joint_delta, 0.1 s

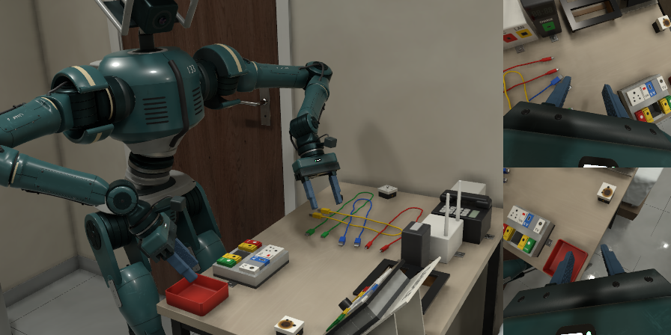R joints 89 72 -119 125 -116 32 13, 402 -205 127, 37 44 -82, 76 -65 -1, 50. L joints 66 74 -92 131 -139 51 50, 411 233 136, 51 -21 -83, -39 -92 -1, 59. Torso joints 418. Base. Camera 1262 -824 691, -69 65 -32, 70 71 -6

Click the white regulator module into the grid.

R500500500500499500501500 L485536517489483512565500 B500500500
